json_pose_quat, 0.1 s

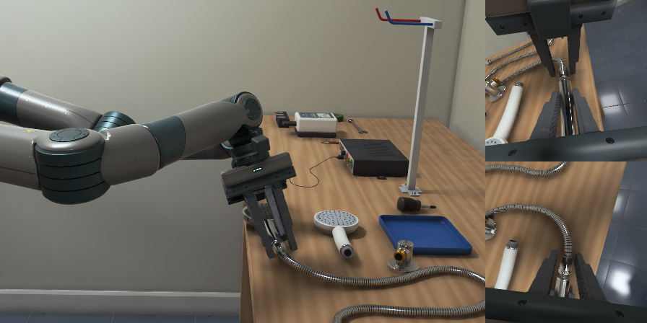R 769 -404 34, 29 -31 -91, -95 -1 -30, 33. L 771 -332 25, 13 -85 -50, -96 2 -27, 25. Camera 495 -1458 529, 18 94 -29, 98 -17 4
{"right": {"position": [0.769, -0.404, 0.034], "rotation": [0.005, 0.676, -0.704, 0.217], "gripper": 0.033}, "left": {"position": [0.771, -0.332, 0.025], "rotation": [0.261, 0.557, -0.665, 0.424], "gripper": 0.025}}

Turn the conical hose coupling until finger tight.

{"right": {"position": [0.767, -0.403, 0.033], "rotation": [-0.144, 0.642, -0.667, 0.351]}, "left": {"rotation": [0.261, 0.556, -0.665, 0.424], "gripper": 0.000}}
